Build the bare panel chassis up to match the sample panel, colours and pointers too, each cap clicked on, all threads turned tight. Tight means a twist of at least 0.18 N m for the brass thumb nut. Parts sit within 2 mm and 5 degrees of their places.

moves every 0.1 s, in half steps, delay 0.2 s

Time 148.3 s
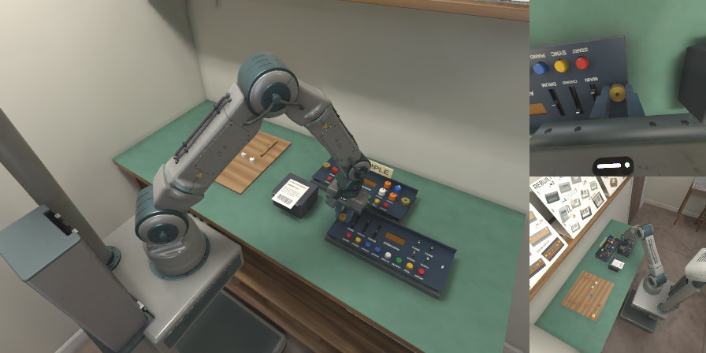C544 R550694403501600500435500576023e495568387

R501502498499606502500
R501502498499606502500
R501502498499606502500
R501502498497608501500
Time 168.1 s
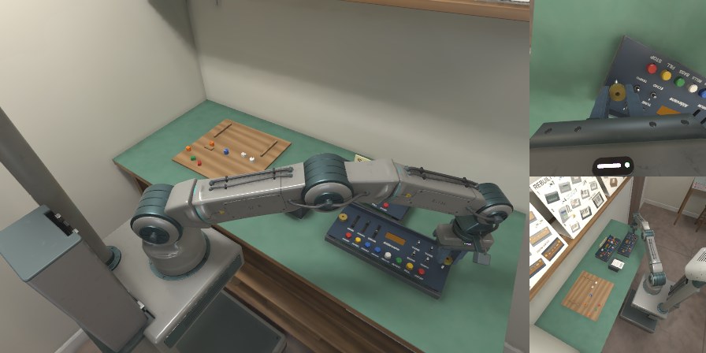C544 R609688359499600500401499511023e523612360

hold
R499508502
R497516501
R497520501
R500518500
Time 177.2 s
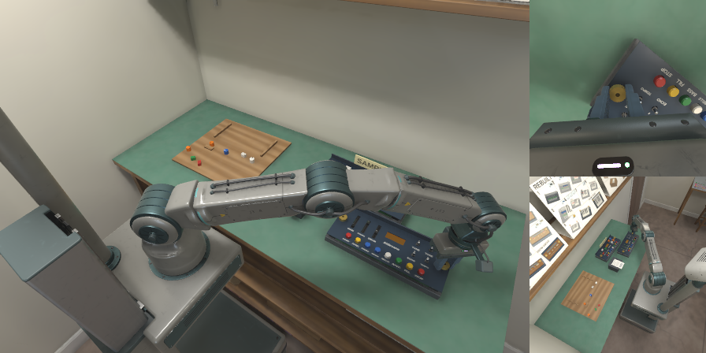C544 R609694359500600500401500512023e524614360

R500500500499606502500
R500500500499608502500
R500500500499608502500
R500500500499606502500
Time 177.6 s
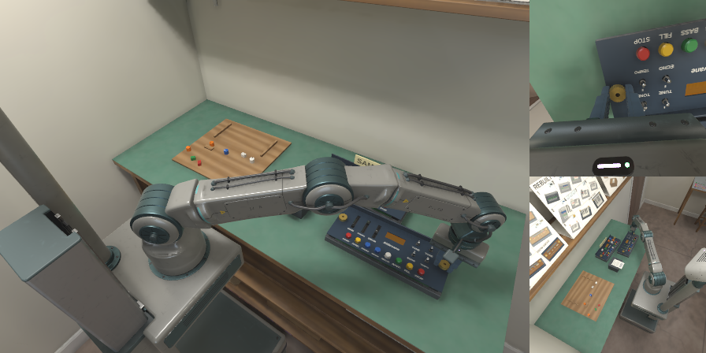C544 R609694359500600500439500579023e524614362

R499500502499606502500
R499500502499608502500
R500500500499608502500
R500500500499608502500
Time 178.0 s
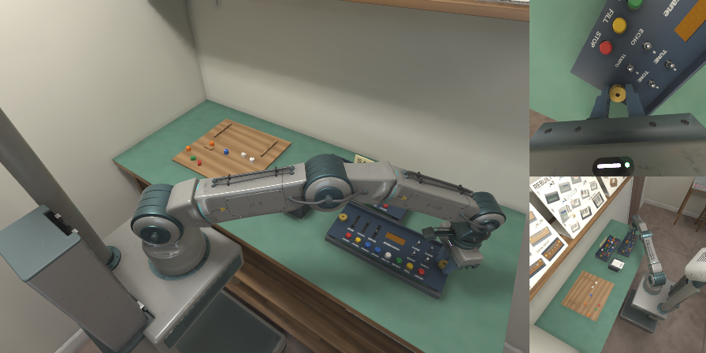C544 R609694359500600500512500599023e524614364

R500500500499606502500
R500500500500606500500
R500500500497608501500
R500500500497608501500
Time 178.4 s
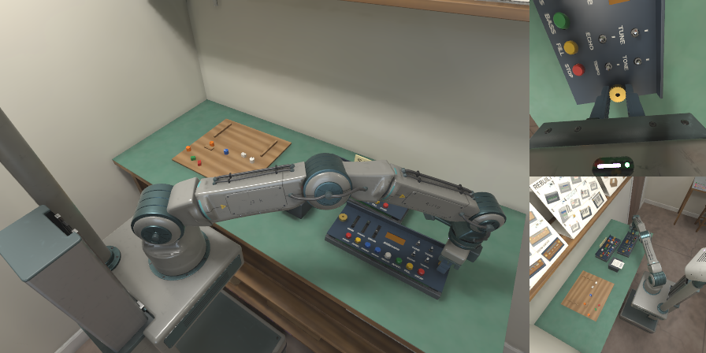C544 R609694359500600500579500562023e524615367

R500500500500606500500
R500500500500606500500
R500500500497608501500
R500500500499608502500
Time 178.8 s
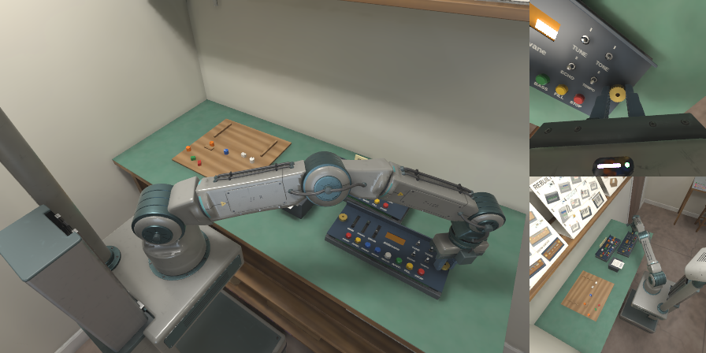C544 R609694359500600500599500488023e524616369

R500500500499608502500
R500502500499606502500
R500502500499606502500
R500502500499604502500
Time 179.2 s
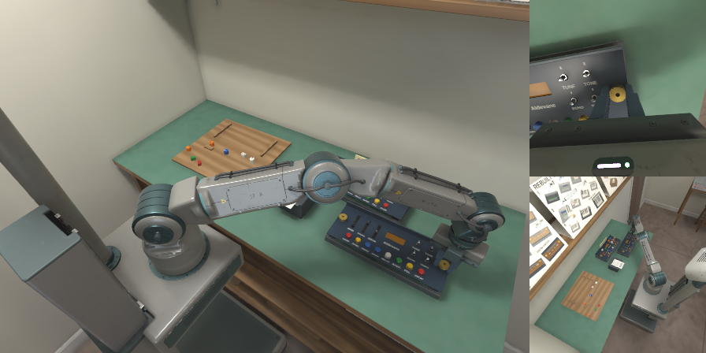C544 R609694359500600500562500421023e524617371

R500502500499572502500
R500500500500532500500
hold
hold
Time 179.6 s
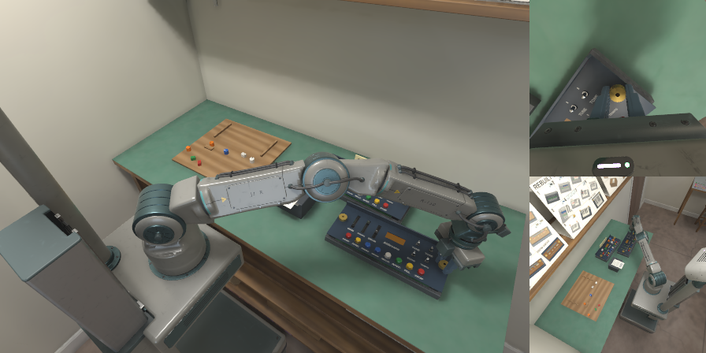C544 R609694359500600500514500401023e524617372

R500500500500498500510
R500500500500498500508
hold
hold
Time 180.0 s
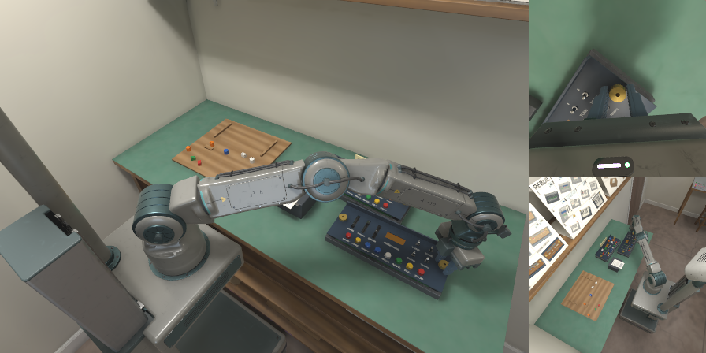C544 R609694359500600500514500401031e524617372

R500500500500498500500
R500500500500466500500
R500500500500424500500
R500500500500398500500
R500500500500392500500
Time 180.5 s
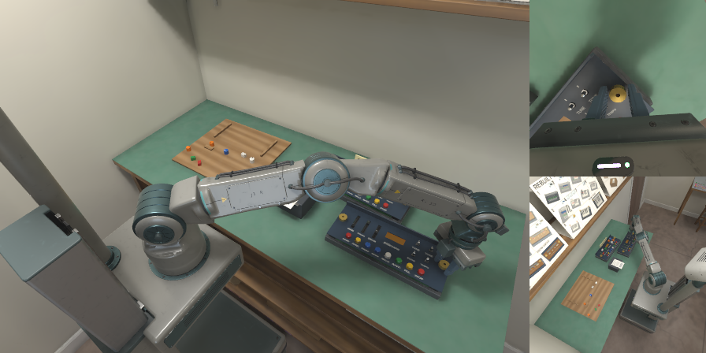C544 R609694359500600500540500408031e524617371

R500500500500394500500
R500498500500394500500
R498498499502392501500
R498500499502392501500
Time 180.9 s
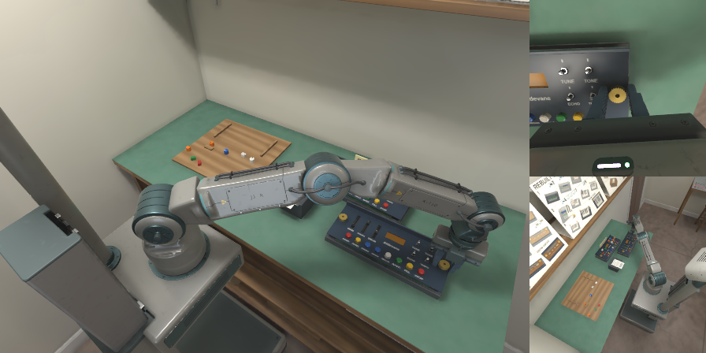C544 R609694359500600499593500463031e524616370

R500500500501394498500
R499500502501394498500
R499500502500392500500
R500500500500392500500
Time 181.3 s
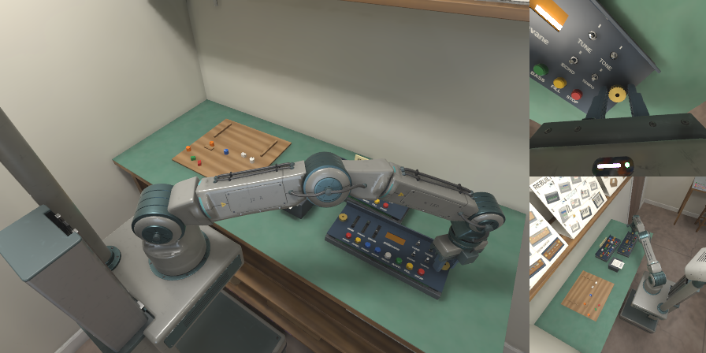C544 R609694359500600500592500540031e524615367

R500500500502394501500
R500498500502394501500
R500500500500394500500
R499500502500392500500
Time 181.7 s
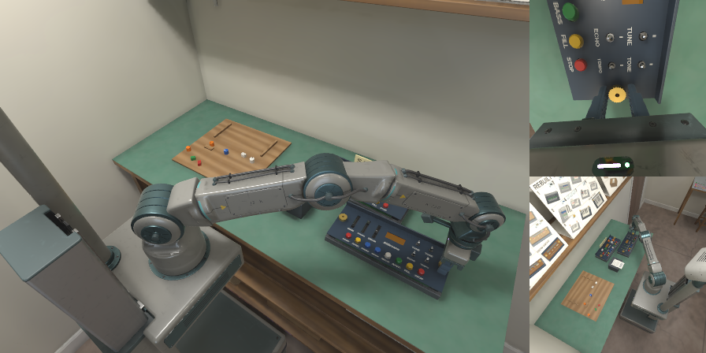C544 R609694359500600500537500593031e524615365

R499500502500392500500
R500500500501394498500
R500500500503394499500
R500498500500392500500
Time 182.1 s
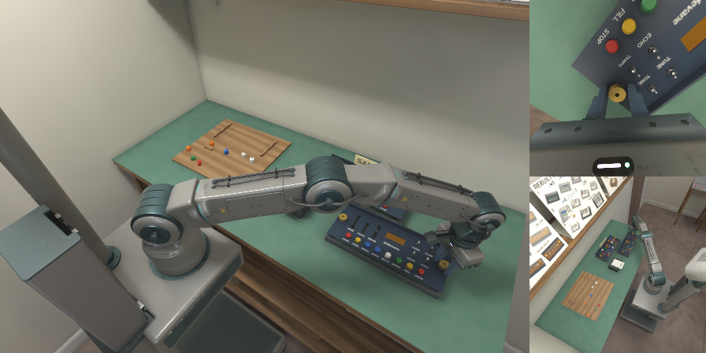C544 R609694359500600500460500592031e524614362

R500498500500392500500
R499500502500394500500
R498500499500394500500
R498500499500394500500
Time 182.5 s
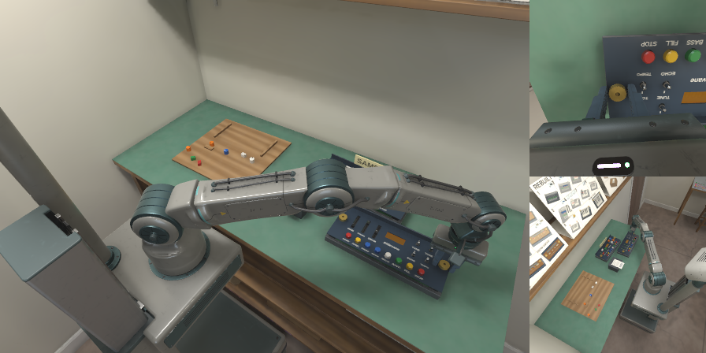C544 R609694359500600500407500537031e524615360

R500500500503392499500
R502500501503392499500
R501500498501394498500
R500500500500396500500
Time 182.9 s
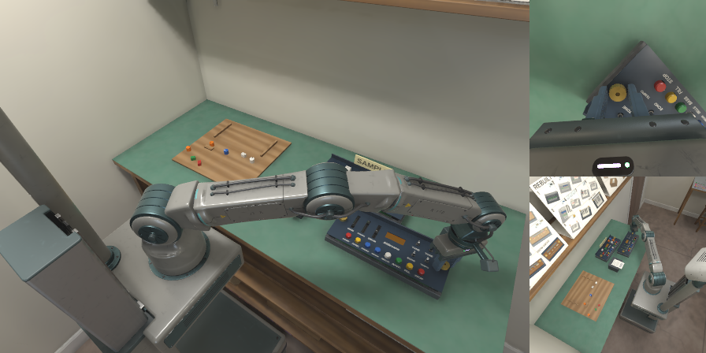C544 R609694359500600500408500460031e524615357

R499500502500428500500
R500500500500470500500
hold
R500500500500500500469
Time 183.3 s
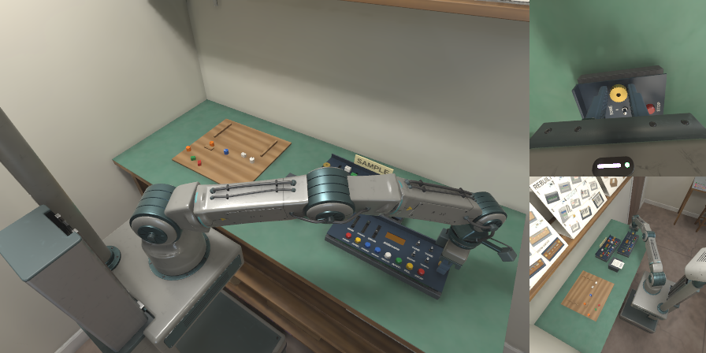C544 R609694359500600500440500420031e524616356

hold
hold
hold
R499500502500504500500
